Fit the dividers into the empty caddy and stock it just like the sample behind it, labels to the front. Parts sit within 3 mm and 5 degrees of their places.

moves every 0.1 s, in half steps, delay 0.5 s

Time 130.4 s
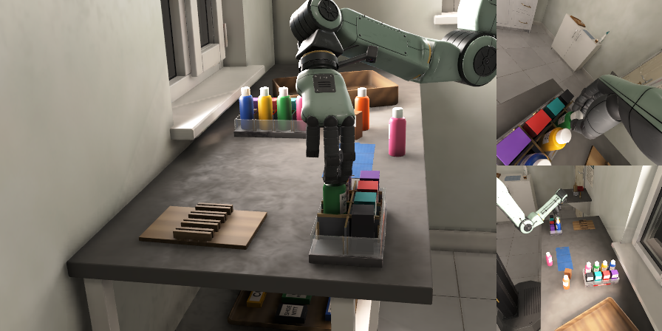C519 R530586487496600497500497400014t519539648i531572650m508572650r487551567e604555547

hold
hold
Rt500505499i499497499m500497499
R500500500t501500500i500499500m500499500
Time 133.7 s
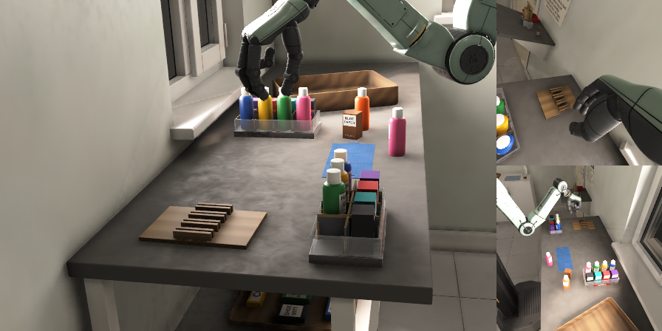C519 R508562530500600499404500472028t519532648i530580650m508580650r487548579e604556554

B496500500
B486500500
B472500500
B461500500
R510494498 B455500500
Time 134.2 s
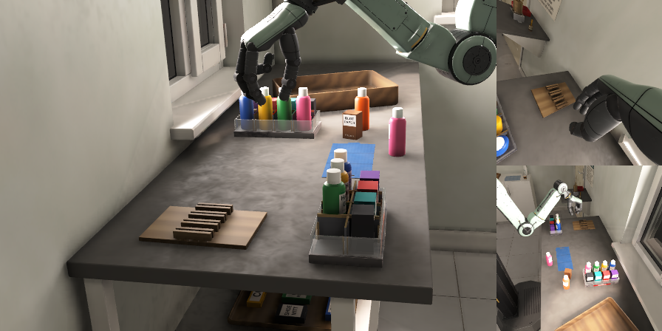C519 R507563531500600500403500475028t519532648i530580650m508580650r487548579e604556554

B454500500
B460500500
B470500500
B484500500
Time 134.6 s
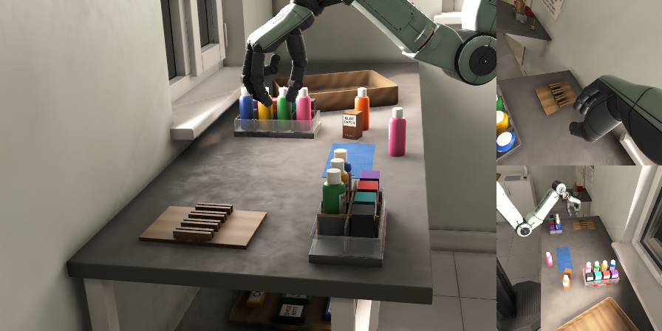C519 R515564530500600500403500475028t519532648i530580650m508580650r487548579e615556552

hold
hold
hold
hold
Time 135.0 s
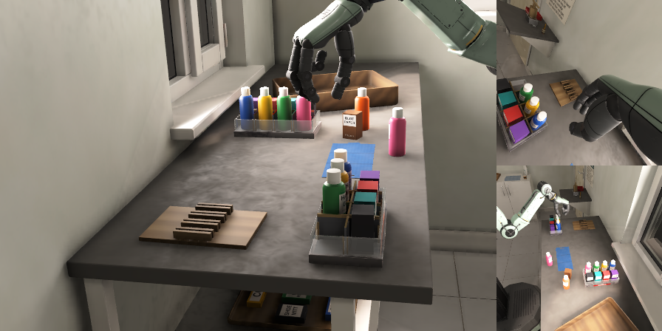C519 R535563526499600500403499475028t519532648i530580650m508580650r487548579e633556549

hold
R506488514500508500500t500499500i500501500m500501500
R505480534500518500500
R506484560500530500500
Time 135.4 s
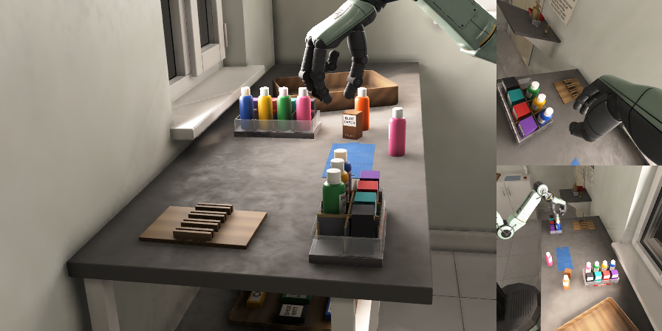C519 R536564526500600500403500475028t519532648i530580650m508580650r487548579e634556549

R515496583500540500500
R525500593500548500500
R533500595502554500500
R539500593502558498500
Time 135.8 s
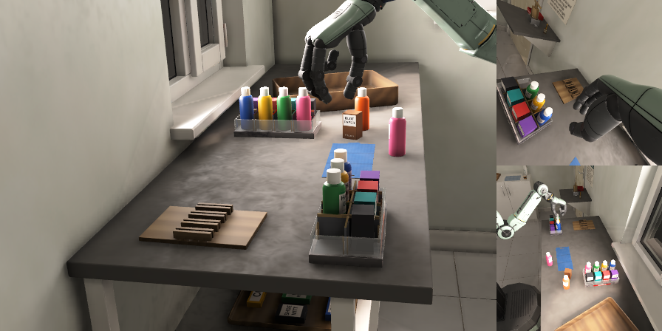C519 R537562528500600500402499479029t519532648i530580650m508580650r487548579e634556549

R543500590502560498500
R547500584502562498500
R553502578502562498500
R559502574502560500500
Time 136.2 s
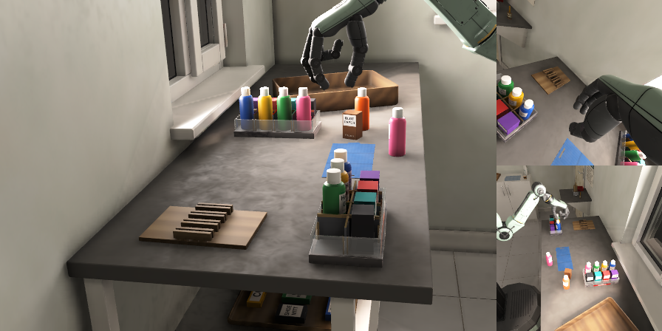C519 R541560546499600499401499511030t519532648i530581650m508581650r487548579e639558552

R566502570502560500500
R570508564502562498500
R574518559502562496500
R574532555502558498500
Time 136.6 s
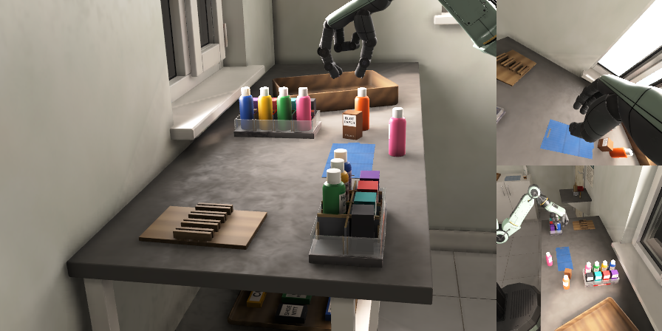C519 R551560566499600499416500555030t519532648i530581650m508581650r487548579e645559554

R572548547500556498500
R561564534500550498500
R543574522502544498500
R524568511502532498500
